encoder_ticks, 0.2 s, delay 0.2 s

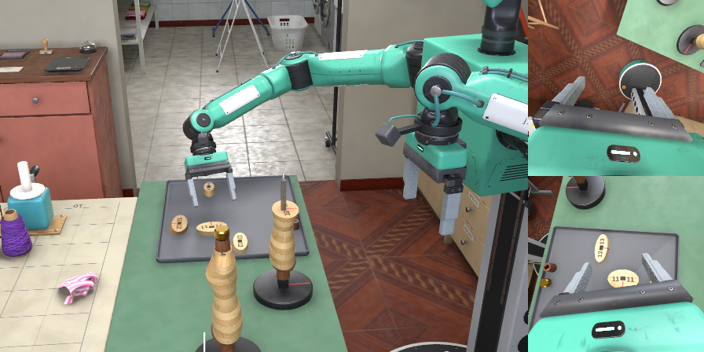R joints 74 49 -88 77 122 -66 -80, 658 -253 934, -5 64 -77, 100 8 0, 93. L joints 150 75 -127 117 112 -103 40, 431 416 1228, 0 0 -100, 0 -100 0, 110. Torso joints 688. Base. Camera 907 1199 1714, -23 -87 -44, -97 26 -1
2892,2606,1052,2919,3437,1297,1143,93,3758,2900,604,3380,3327,875,2503,110,688,0,0,2048

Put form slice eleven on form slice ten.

2837,2621,1043,2898,3430,1402,1172,93,3757,2900,603,3381,3325,876,2503,110,689,0,0,2048
